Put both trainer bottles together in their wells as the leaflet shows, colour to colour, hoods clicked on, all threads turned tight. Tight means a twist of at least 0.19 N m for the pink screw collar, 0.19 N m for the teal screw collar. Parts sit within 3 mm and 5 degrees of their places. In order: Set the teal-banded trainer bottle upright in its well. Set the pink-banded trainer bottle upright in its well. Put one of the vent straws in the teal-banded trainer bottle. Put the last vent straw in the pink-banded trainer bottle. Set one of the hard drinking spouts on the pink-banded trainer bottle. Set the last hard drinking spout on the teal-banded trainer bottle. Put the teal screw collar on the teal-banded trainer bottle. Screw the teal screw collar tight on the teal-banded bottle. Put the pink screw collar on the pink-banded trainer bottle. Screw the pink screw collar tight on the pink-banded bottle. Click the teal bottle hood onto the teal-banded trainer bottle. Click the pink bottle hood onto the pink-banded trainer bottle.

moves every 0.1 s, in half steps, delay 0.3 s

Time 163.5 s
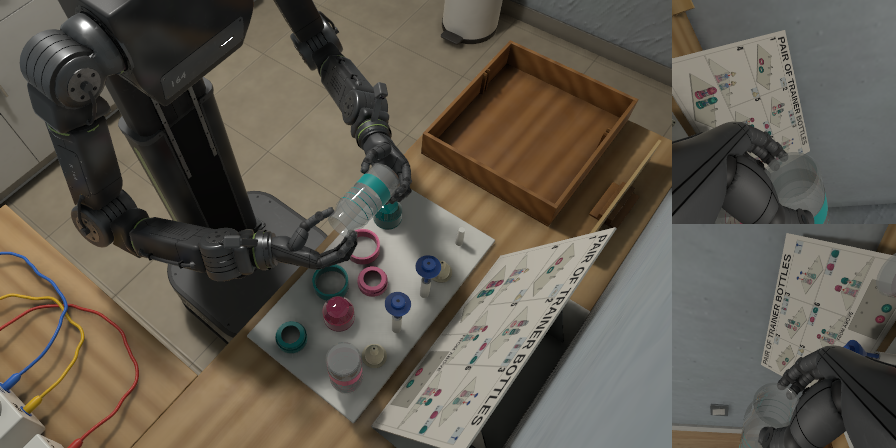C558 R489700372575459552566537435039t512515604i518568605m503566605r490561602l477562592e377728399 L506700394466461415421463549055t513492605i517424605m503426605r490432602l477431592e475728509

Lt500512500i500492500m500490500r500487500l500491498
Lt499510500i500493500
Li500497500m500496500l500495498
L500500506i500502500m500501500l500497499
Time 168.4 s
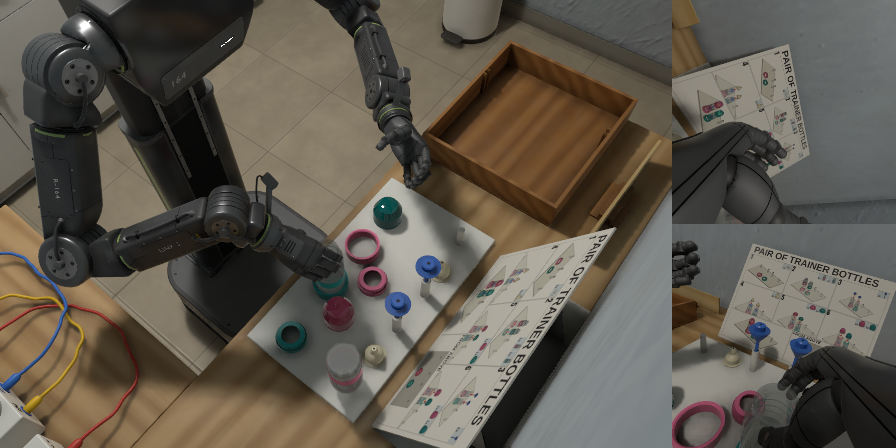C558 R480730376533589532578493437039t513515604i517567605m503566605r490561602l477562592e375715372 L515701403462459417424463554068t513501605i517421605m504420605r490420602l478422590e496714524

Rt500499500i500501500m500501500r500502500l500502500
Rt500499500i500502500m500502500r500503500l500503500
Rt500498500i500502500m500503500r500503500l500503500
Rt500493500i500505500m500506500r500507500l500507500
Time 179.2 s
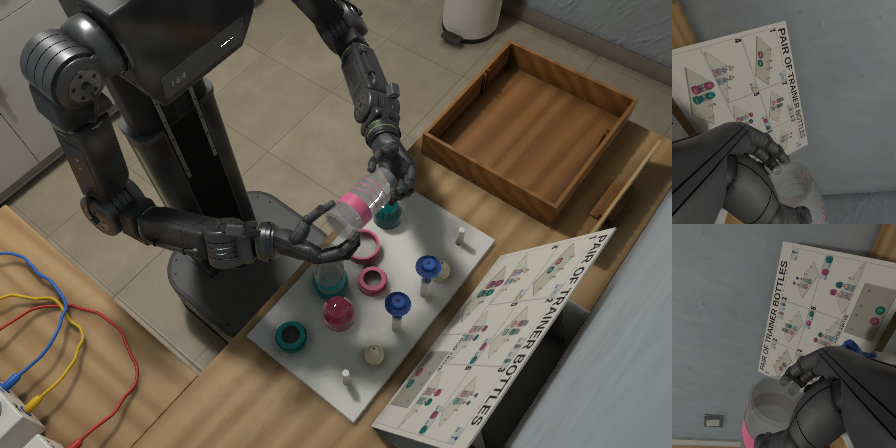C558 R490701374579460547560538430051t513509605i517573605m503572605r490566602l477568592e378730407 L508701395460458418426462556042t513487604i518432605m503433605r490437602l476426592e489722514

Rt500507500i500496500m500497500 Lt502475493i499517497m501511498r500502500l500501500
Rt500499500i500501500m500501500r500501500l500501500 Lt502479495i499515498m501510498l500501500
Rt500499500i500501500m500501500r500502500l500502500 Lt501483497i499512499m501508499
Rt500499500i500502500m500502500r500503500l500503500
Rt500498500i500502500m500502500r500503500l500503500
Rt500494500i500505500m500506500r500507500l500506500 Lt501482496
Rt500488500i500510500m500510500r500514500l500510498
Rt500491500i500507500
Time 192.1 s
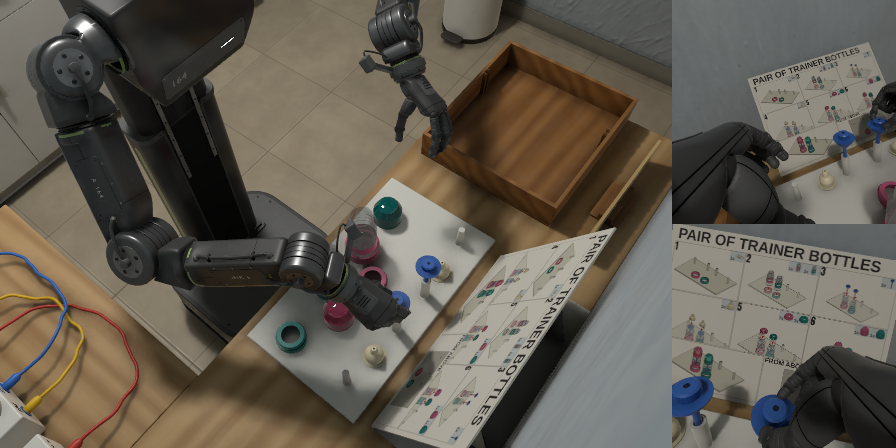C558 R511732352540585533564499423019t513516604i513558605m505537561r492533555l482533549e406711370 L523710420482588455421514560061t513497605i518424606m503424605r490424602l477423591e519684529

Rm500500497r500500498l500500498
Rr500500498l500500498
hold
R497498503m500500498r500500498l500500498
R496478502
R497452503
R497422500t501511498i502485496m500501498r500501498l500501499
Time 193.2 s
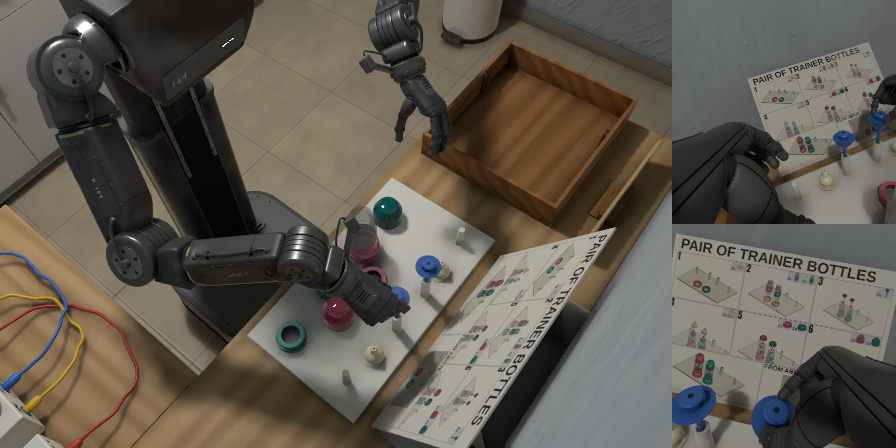C558 R511723352540585533564500423019t512515604i513557605m505537554r492534549l482534544e407709368 L523710420482588455421514560061t513497605i518424606m503424605r490424602l477423591e519684529

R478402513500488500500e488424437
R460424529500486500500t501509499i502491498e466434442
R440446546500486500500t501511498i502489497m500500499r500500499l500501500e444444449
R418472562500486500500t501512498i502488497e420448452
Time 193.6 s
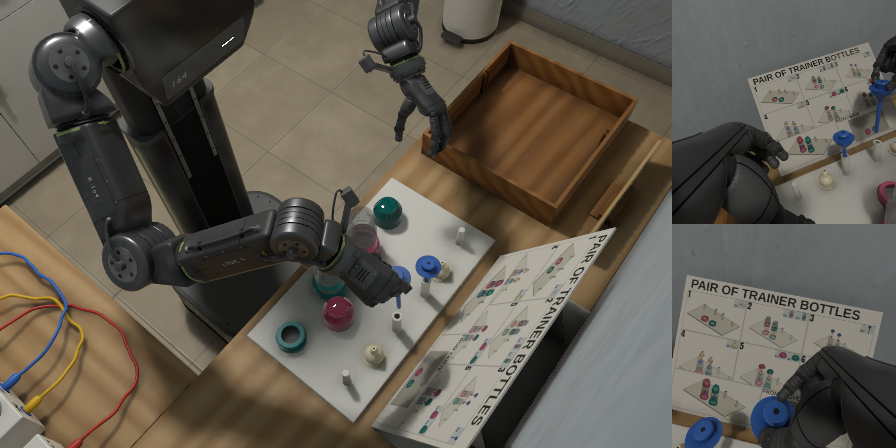C558 R510703353539586534567499426020t512515604i512556605m505538554r492536548l482534543e408698359 L523710420481588455421514560061t513497605i518424606m503424605r490424602l477423591e519684529

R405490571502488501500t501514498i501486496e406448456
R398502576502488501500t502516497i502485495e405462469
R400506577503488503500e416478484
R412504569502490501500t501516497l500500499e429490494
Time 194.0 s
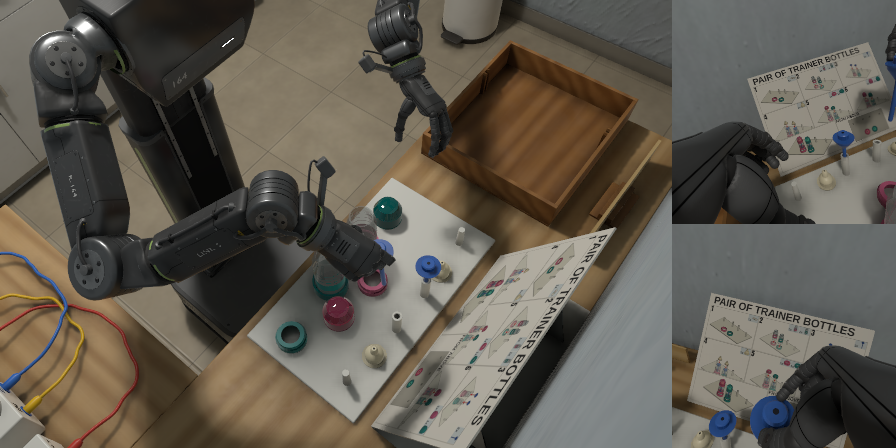C558 R501696361537586536571499430020t512515604i513556605m505538553r492536548l482535543e396688350 L523710420481588455421514560061t513497605i518424606m503424605r490424602l477423591e519684529

R428502557502492501500r499501499
R453502536
hold
Rt502513498i501488497
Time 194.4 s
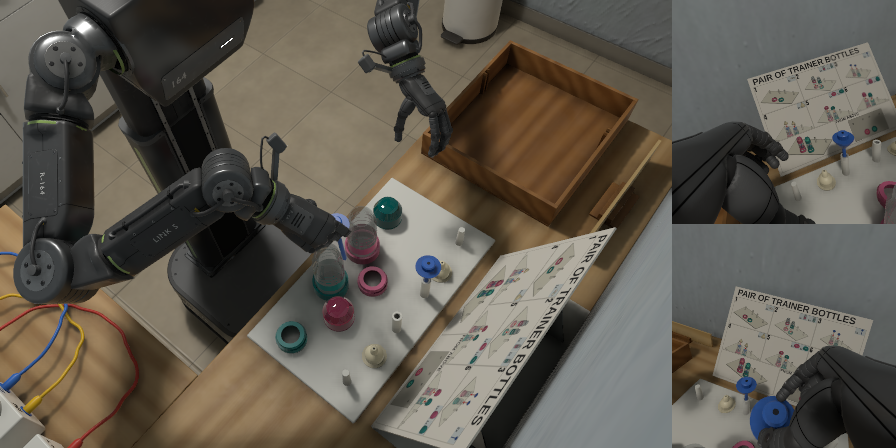C558 R485696373534586538575499434020t512514604i513556605m505537553r492536547l481535543e383685348 L523710420482588455421514560061t513497605i518424606m503424605r490424602l477423591e519684529

Rt501509499i500492498
Rt501507499i500494498r500500501l501500501
R497498503500498500500m500500501r500499501
R499500502500498503500
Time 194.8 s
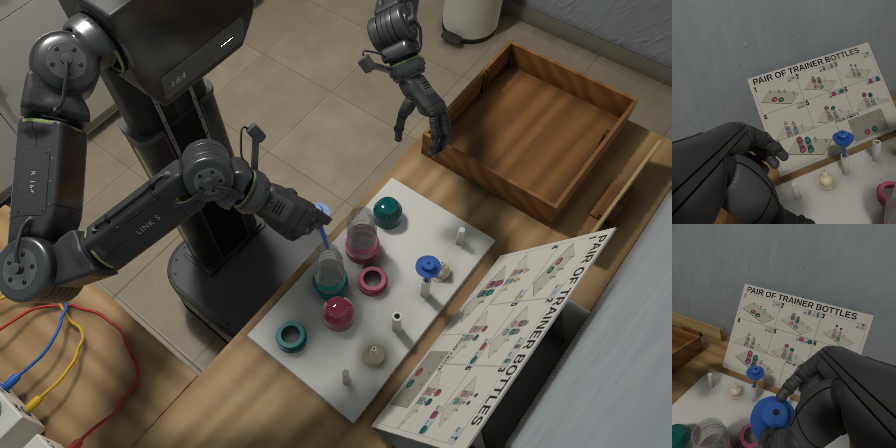C558 R480697376533586539576500435019t512515604i513556605m505537553r491536547l481535542e381685348 L523710420482588455421514560061t513497605i518424606m503424605r490424602l477423591e519684529

R503502500r500499501l500499501e511490496
R507508498499500507500e514486493
R507516498501500508500e514486493
R504536498501500508500e508500499
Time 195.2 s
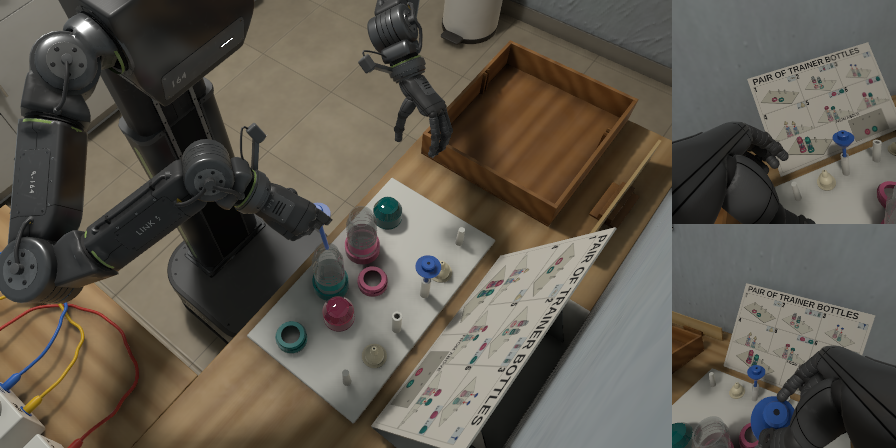C558 R481697376532586539577501436020t512515604i513556605m505537554r491535548l482535543e381685348 L523710420482588455421514560061t513497605i518424606m503424605r490424602l477423591e519684529

R501558498500500506500e498514506
R500580500
R500592500
R499598502
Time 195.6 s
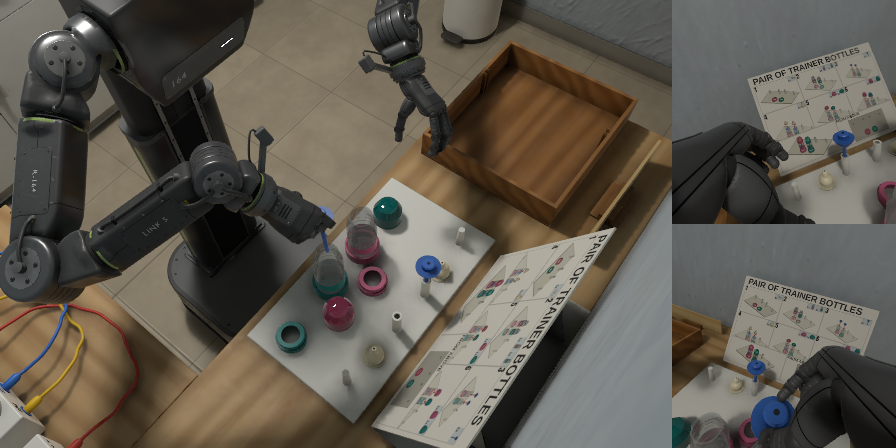C558 R482702375528587540577505436020t512515604i513556605m505537554r491535548l481534544e382684347 L523710420482588455421514560061t513497605i518424606m503424605r490424602l477423591e519684529

R497594500
R497578500m500500501
R497560500
R499540502
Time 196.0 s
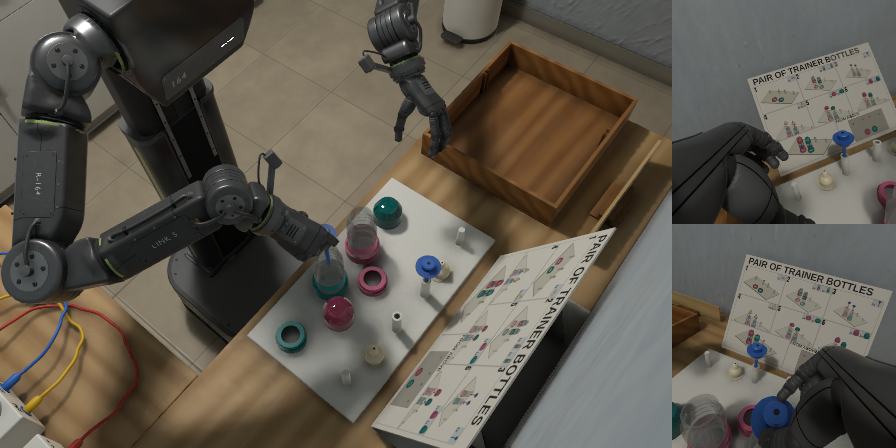C558 R482716375528587540577505436020t512515604i513556605m505537554r491535548l481534544e380690350 L523710420482588455421514560061t513497605i518424606m503424605r490424602l477423591e519684529

R497528503
Rt501504500i500498500m500500502r500500502l501500501
Rt501500500i500505500r500499504l501499503
Rt501497500i500510500m500499506r500499503
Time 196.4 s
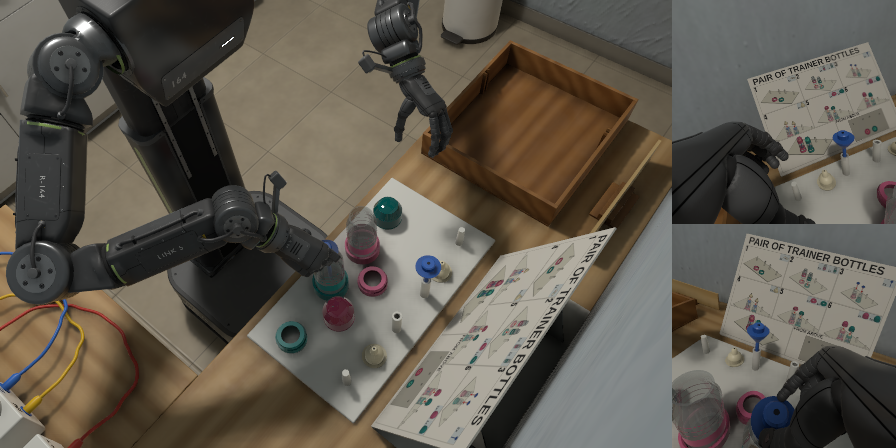C558 R482727375528588540577505436020t512515604i513556605m505537555r491535548l481534544e378694352 L523710420482588455421514560061t513497605i518424606m503424605r490424602l477423591e519684529

Ri500511500m500500504r501498503l501498503
Ri499511500m500500505r500499503l500499502
Ri499508500m500500503
Rl500500501
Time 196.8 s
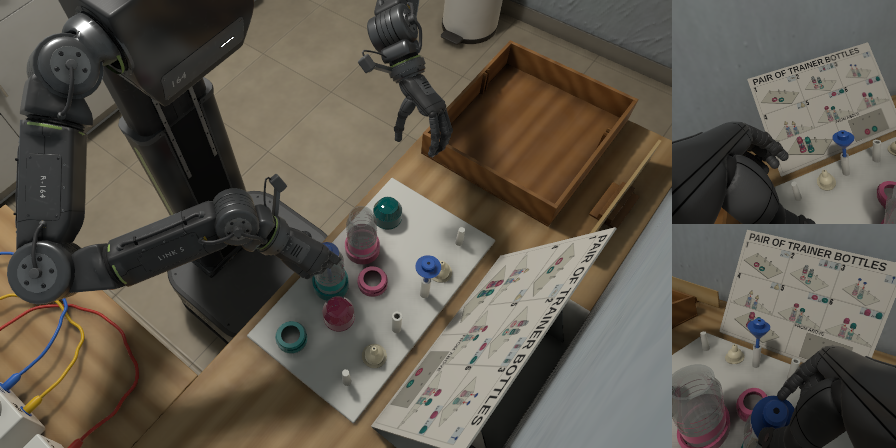C558 R482728375528588539577504436023t513514604i513561605m505537559r491534552l482533547e378694353 L523710420482588455421514560061t513497605i518424606m503424605r490424602l477423591e519684529

R500498500r500500501l500500501
R506482500
R517466499500502500500t500502500i500498500r500501501l500501501
R541458495t500503500i500497500
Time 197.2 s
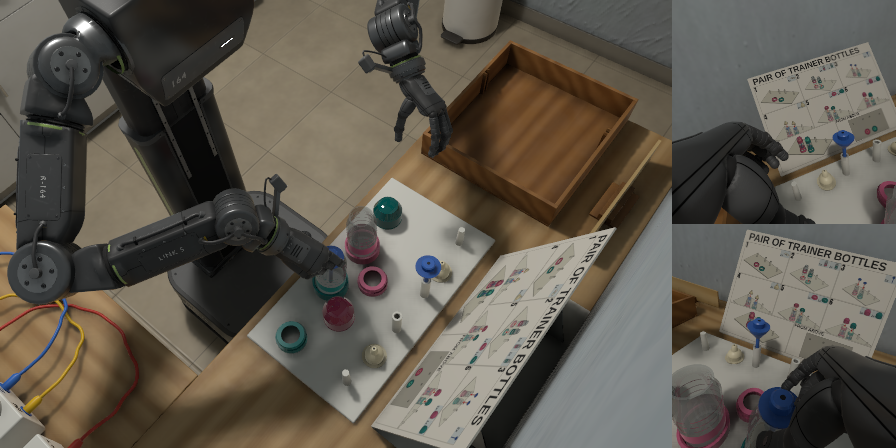C558 R482728375528588539577504436029t513512604i512570605m505537562r491533554l482532549e378694353 L523710420482588455421514560061t513497605i518424606m503424605r490424602l477423591e519684529

R565460492500504497500t500508499i501492500m500500499r500501500
R593472490501504496500t500501500i500498500m500500501
R614484487501506493500t500502500i500497500m499500500
R625494486501506493500t500497500m500500501r500500501
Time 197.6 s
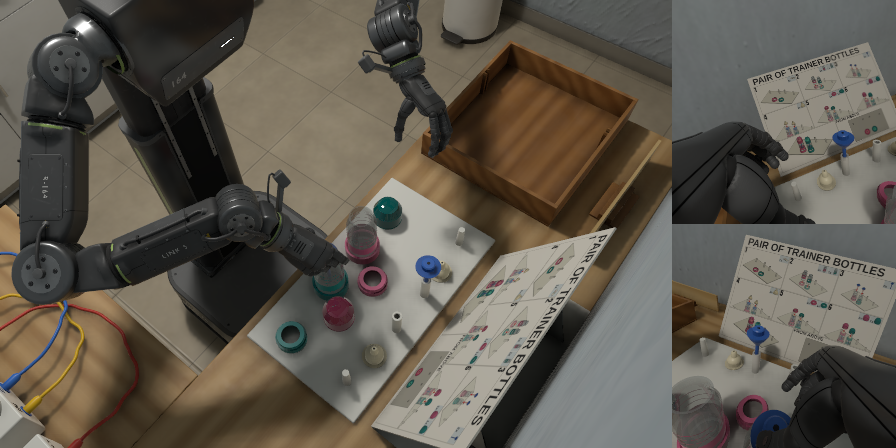C558 R488722374528587539576504435025t513515604i512567605m505537562r492534555l482533550e385694352 L523710420482588455421514560061t513497605i518424606m503424605r490424602l477423591e519684529

R628498486499506492500t500498500i500499500
R620502486499506492500
R605510488
R579516491500504494500
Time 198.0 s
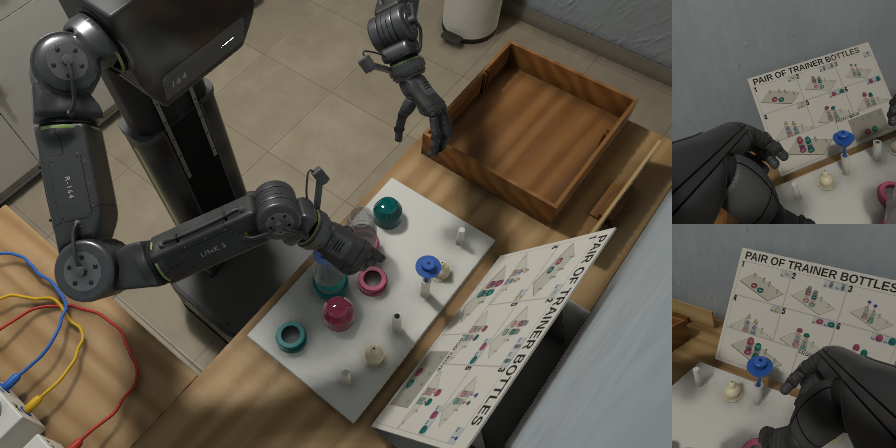C558 R506721372532586539574503433023t513515604i513565605m505536563r492534555l482533550e403696356 L523710420482588455421514560061t513497605i518424606m503424605r490424602l477423591e519684529

R553520493
R527516497
hold
R500502500498502499500
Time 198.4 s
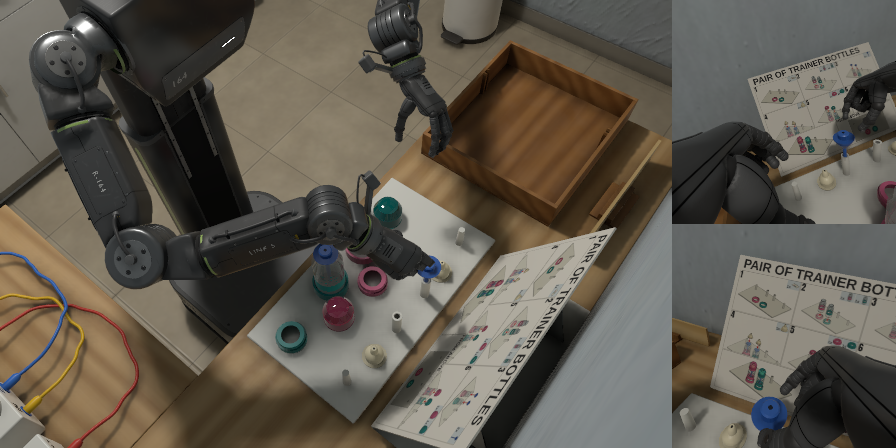C558 R524723370535585539573501432024t513514604i513565605m505537563r492534556l482533550e416696361 L523710420482588455421514560061t513497605i518424606m503424605r490424602l477423591e519684529

hold
hold
R497508500
R497520497
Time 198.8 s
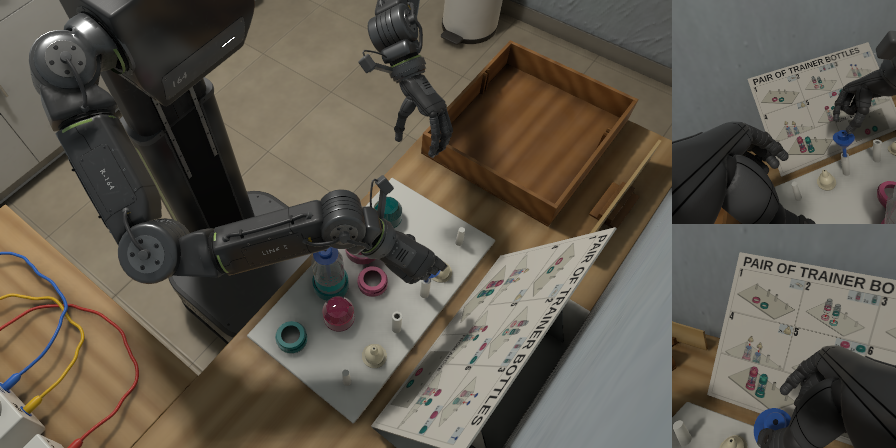C558 R526724370536585538572500431024t513514604i513565605m505537563r492534556l482533550e417696362 L523710420482588455421514560061t513497605i518424606m503424605r490424602l477423591e519684529

R497530497
R498534499
R497532500
R497526500
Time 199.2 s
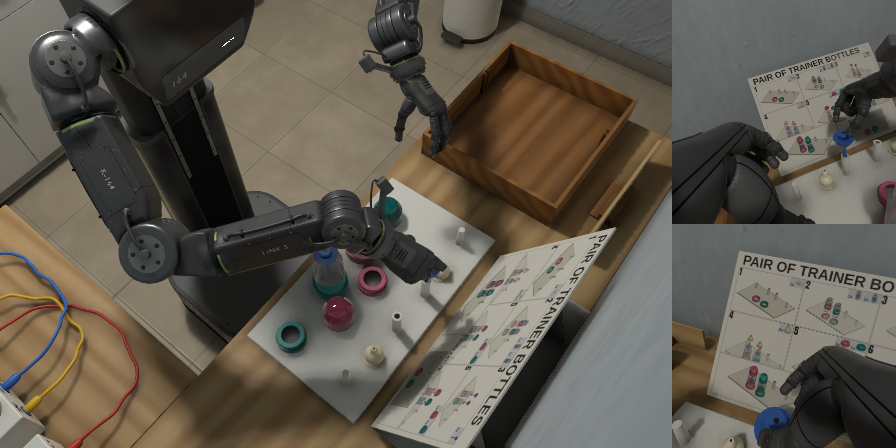C558 R526726370536585538572500431024t513514604i513565605m505537563r492534556l482533550e417697362 L523710420482588455421514560061t513497605i518424606m503424605r490424602l477423591e519684529

hold
R497506500500502500500
hold
R497500500t500502500i500499500m500500499
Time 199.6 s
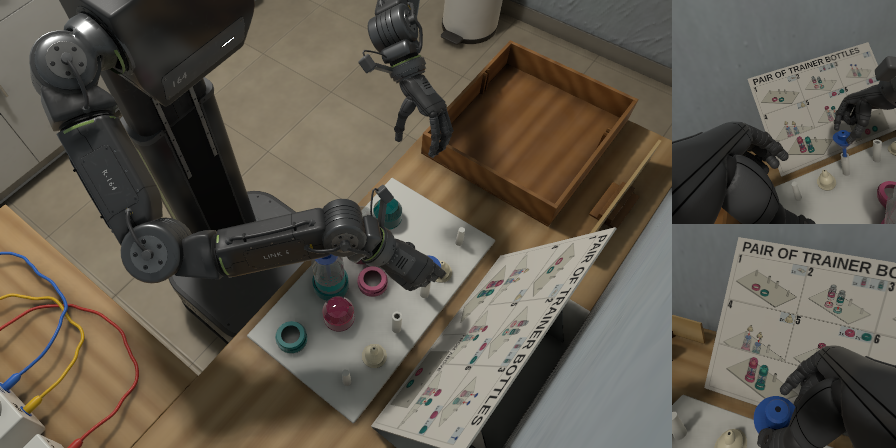C558 R526731370536585538572500431024t513514604i513565605m505537563r492534556l482533550e417699364 L523710420482588455421514560061t513497605i518424606m503424605r490424602l477423591e519684529

Rt500507500i500494500m500500498r500500498l501500499
Rt500507499m500500497l501500498
Rt500507499i501493499m500500497r500500497
Rt500508499i501492499m500500497l500500498
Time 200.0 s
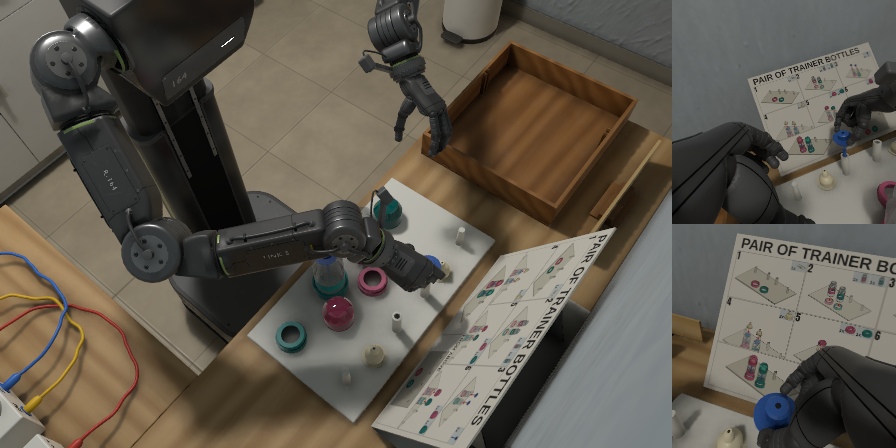C558 R526732370537585538572500430023t513514604i513565605m505537563r492534556l482533550e417699364 L523710420482588455421514560061t513497605i518424606m503424605r490424602l477423591e519684529

Rt500508499i501492499m500500497r500500498l500500498
Rt500510498i501491498r500500498
Rt500511498i501489498m500500497r500500498l501500498
R497498500t500512497i501488497r500500498
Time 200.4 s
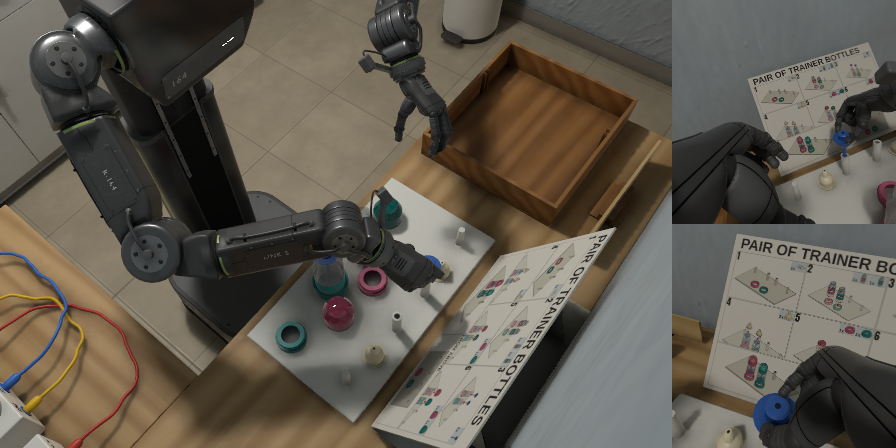C558 R526732370537585538572500430017t514519604i513561605m505537557r492534552l482533546e417699364 L523710420482588455421514560061t513497605i518424606m503424605r490424602l477423591e519684529

R497478500t500513497i501487497m500500497r500500498l500501498
R497452500r500500498e505478485
R497422500t500509498i501491498m500500498r500500498
R497402500t500505499i500495499m500501499r500501498l500501499
R497388500500498500500
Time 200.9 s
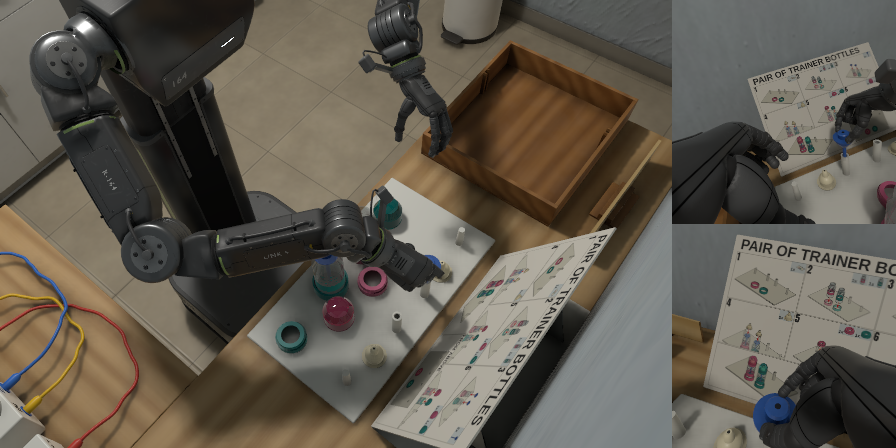C558 R526729370537585538572500430017t513519604i513561605m505537554r492534550l482534544e417698363 L523710420481588455421514560061t513497605i518424606m503424605r490424602l477423591e519684529

R496382502500494500500m500501501
R491390508500490500500m500500501
R481402516500486500500
R463426531500482500500e485470477
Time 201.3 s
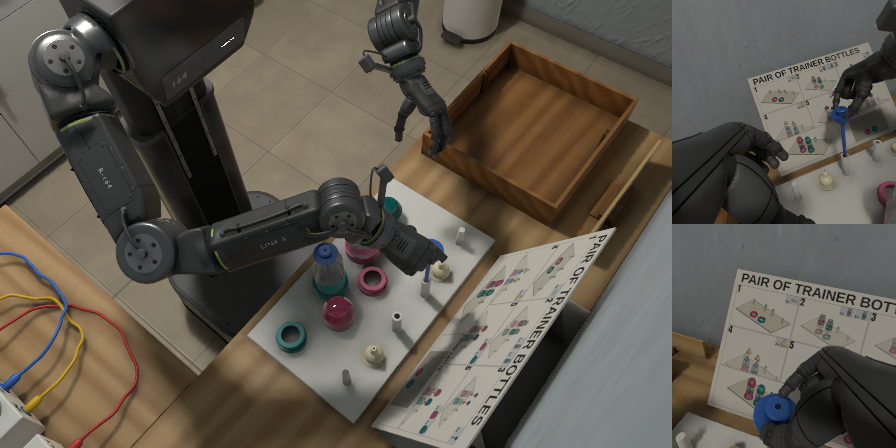C558 R526711370536585538572500431018t513519604i513561605m505538554r492535548l482535543e419691359 L523710420482588455421514560061t513497605i518424606m503424605r490424602l477423591e519684529

R443448548501478498500r500501501l500500501e470484477
R423472566501478498500t500507499i501493499r500501500e454500479
R411490576502480501500t500509498i501491498m500500499l500500499e446512483
R404498581502482501500t500510498i501490498r499501499l500500499e443504480
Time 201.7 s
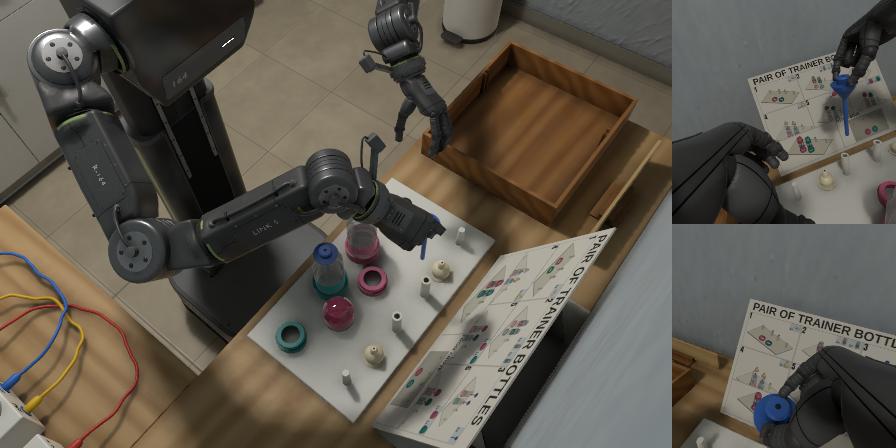C558 R521697374533585541578499438018t513519604i512561605m505537554r492535548l482535544e417686355 L523710420481588455421514560061t513497605i518424606m503424605r490424602l477423591e519684529

R407504581502484501500t501512497i502488497e444492476
R418504572502486501500t501513497i502487497r500500499
R431504559502488501500
R453502539
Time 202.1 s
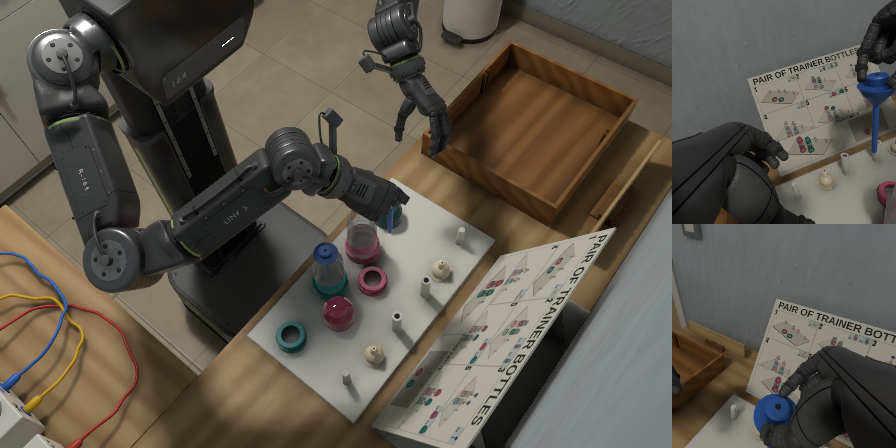C558 R506696387529585544584499447018t513519604i513561605m505537553r491536548l482535543e408686352 L523710420481588455421514560061t513497605i518424606m503424605r490424602l477423591e519684529

Rm500501499
hold
R499500502500498500500t501509498i501491498
Rt500505499i500495499
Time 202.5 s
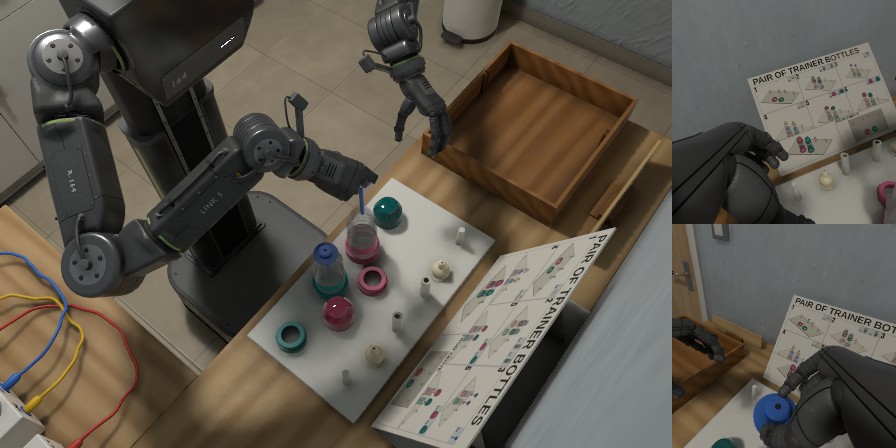C558 R496697395526585546587500451018t513519604i513561605m505538553r492536547l482535543e403686350 L523710420482588455421514560061t513497605i518424606m503424605r490424602l477423591e519684529

Rm500499501
Rr500500501l501500501
Rm500499502 Lt500501500i499498500m500505499r500501500
Lt500505500i498494500m500519492r500514497l501506502
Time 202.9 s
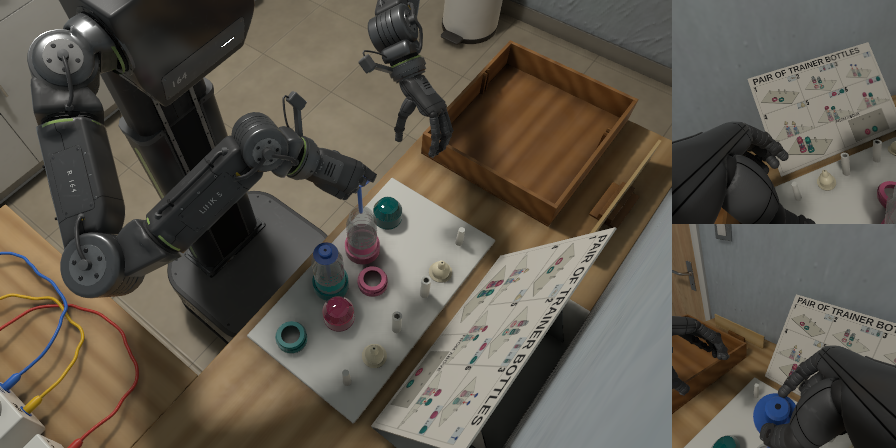C558 R497697395526585546587500451018t513519604i513561605m505538553r492536547l482535543e403686350 L523710420482588455421514560061t513497605i518424606m503424605r490424602l477423591e519684529

Lt500510499i496490499m501535474r500532485l503526499
Lt500512499i496489498m502533462r502539465l506544482
Lr502527458l505538462
Lr502511469l502518463
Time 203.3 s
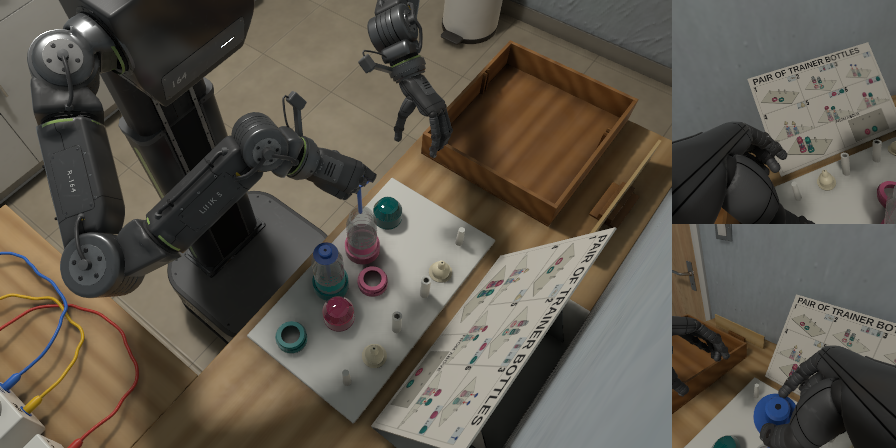C558 R497697395526585546587500452018t513519604i513561605m505537554r492536548l482535544e403686350 L523710420482588455421514560058t513502605i516418606m503444597r489439598l478431593e519684529

Lm500502494l500502477
Lm500500496l499498492
R497500500 Lr500500498l500499496
R497504500 Lr500500499
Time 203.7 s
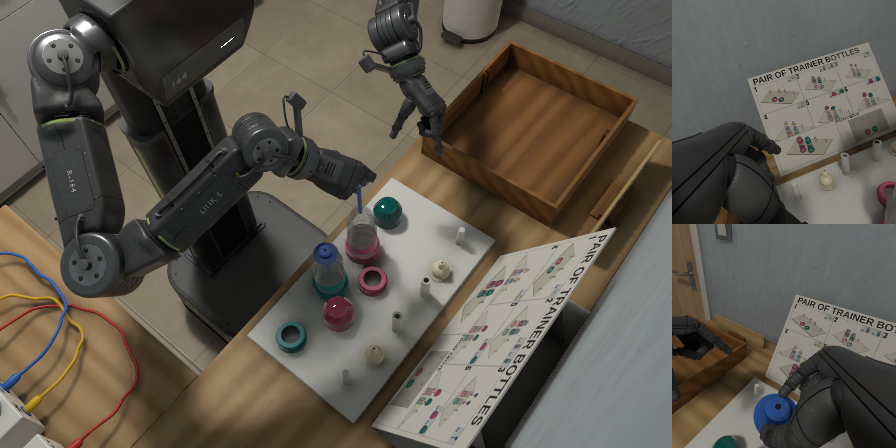C558 R497697395526585546587500451018t513519604i513561605m505537555r492536548l482535544e403686350 L523710420482588455421514560060t513510603i513411604m505464565r492466557l482468553e519684529

R499512502
R499530502499500502500
R499552502
R498576499
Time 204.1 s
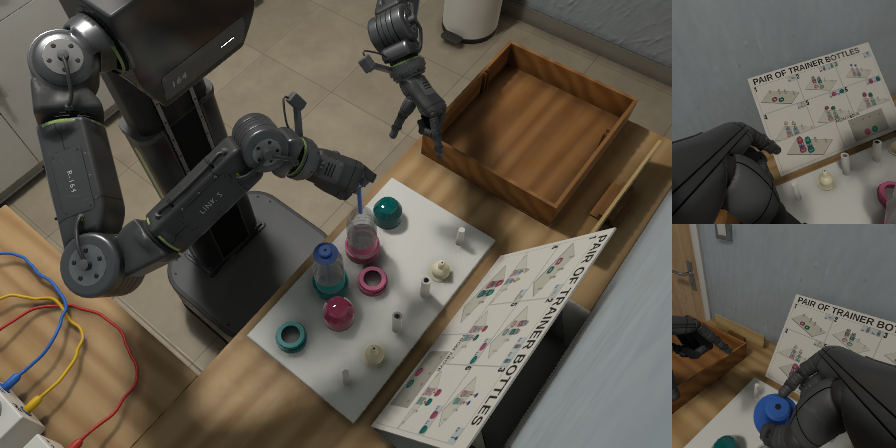C558 R497698395526585546587500452018t513519604i513561605m505537555r492536548l482535544e402687351 L523710420482588455421514560061t513510603i513411604m505463563r492466556l482467551e519684529

R497594500
R497602500
R496600502
R496586502t501507499i501493499e483530517
